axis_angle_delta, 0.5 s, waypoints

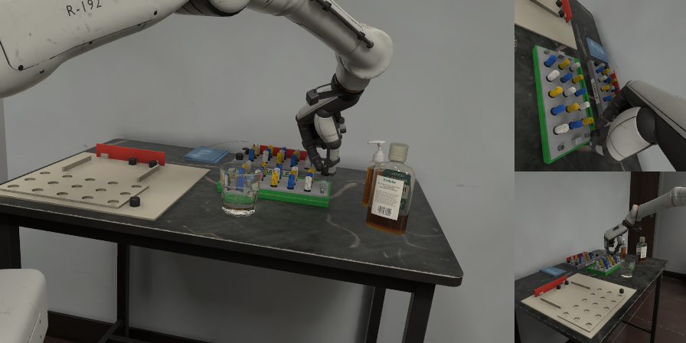R 657 -595 820, 9 -29 -95, 95 31 0, 4, tips 20 48 176, 22 84 178, 9 62 97, -14 58 87, -30 57 78. Base. Camera -288 -203 1078, 93 -24 -27, -22 -97 9

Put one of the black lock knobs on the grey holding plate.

position: -0.4 0.2 -0.7; gripper: 0.0; thumb: 0.0 0.4 -0.1; index: 0.1 -0.3 -0.1; middle: 0.0 0.0 0.0; ring: 0.0 0.0 -0.1; little: 0.1 -0.1 0.1
